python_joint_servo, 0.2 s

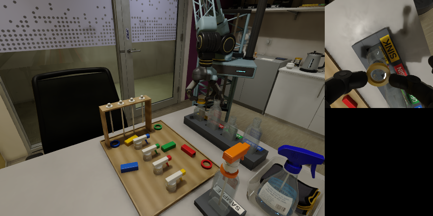R joints 45 30 46 131 -39 32 -83, 538 -42 153, 2 3 -100, -40 92 2, 33, tips 0 -30 158, 30 95 176, 0 26 160, -30 95 176. Torso joints 486. Base. Camera 1329 19 508, -84 -29 -47, -33 94 2
arm.servo_j([0.788, 0.523, 0.799, 2.285, -0.674, 0.561, -1.456])
arm.gripper.move(0.033)
arm.move_thumb(0.000, -0.030, 0.158)
arm.move_index(0.030, 0.095, 0.176)
arm.move_middle(0.000, 0.026, 0.160)
arm.move_ring(-0.030, 0.095, 0.176)
torso.move(0.486)
base.move(0.000, 0.000, 0.000)

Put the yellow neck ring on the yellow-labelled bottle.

arm.servo_j([0.755, 0.545, 0.761, 2.288, -0.709, 0.535, -1.427])
arm.gripper.move(0.018)
arm.move_thumb(0.000, -0.025, 0.156)
arm.move_index(0.030, 0.094, 0.177)
arm.move_middle(0.000, 0.017, 0.156)
